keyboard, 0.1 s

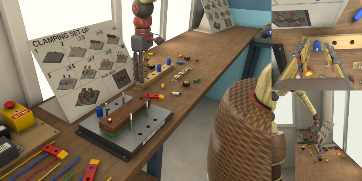R 25 400 863, 0 100 0, 58 0 81, 36. Base. Camera 460, 0 49 87, 100 1 0

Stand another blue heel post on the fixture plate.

> w1
